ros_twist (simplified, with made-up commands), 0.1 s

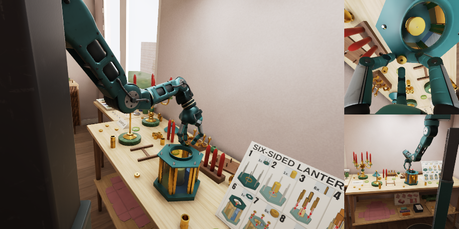R 345 -413 183, 0 0 -100, 45 89 0, 33, tips 0 -25 152, 22 13 152, -21 12 152. Base. Camera -343 -199 544, 93 -18 -33, -16 -98 9

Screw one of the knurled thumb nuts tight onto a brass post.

twist: {linear: {x: -0.003, y: 0.003, z: -0.020}, angular: {x: 0.02, y: 0.01, z: 2.11}}
gripper: {position: 0.033}
thumb: {thumb_x: 0.000, thumb_y: 0.000, thumb_z: 0.000}
index: {index_x: 0.000, index_y: 0.000, index_z: 0.000}
middle: {middle_x: 0.000, middle_y: 0.000, middle_z: 0.000}
cmd_vel: {linear: {x: 0.000, y: 0.000}, angular: {z: 0.00}}
